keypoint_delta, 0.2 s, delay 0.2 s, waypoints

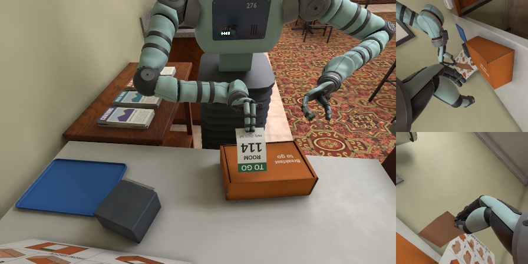R 117 356 414, -1 43 -90, 1 -90 -43, 0, tips 11 33 103, 18 41 105, 3 43 104. L 329 379 482, -5 35 -94, 99 11 -1, 35, tips 13 -15 105, 18 -63 106, 4 -63 105. Base. Camera 1324, -4 66 75, 100 6 0

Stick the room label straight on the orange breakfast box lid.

R526541508505490494506489496t505513495i499491496m501496498 L485479455510563537501563531t500500500i500500500m500500500 B500499500
